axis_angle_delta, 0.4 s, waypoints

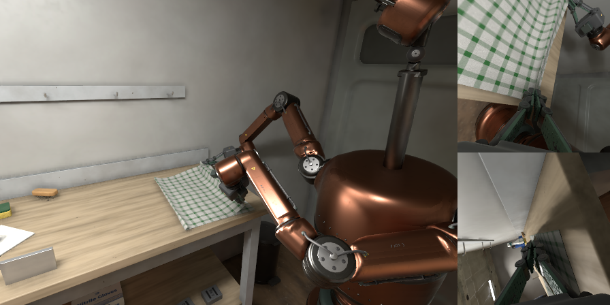R 295 -797 52, 93 -27 -26, -25 7 -96, 2. L 353 -385 61, -53 -41 -74, -81 0 58, 3. Camera 880 291 558, -53 -78 -33, -84 55 5

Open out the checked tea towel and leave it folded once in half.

right position: -0.5 0.0 -0.4; rotation: 0.37 -0.80 -0.47 0.1; gripper: 0.5
left position: -0.3 0.1 -0.5; rotation: 0.48 0.85 -0.22 0.6; gripper: 0.6
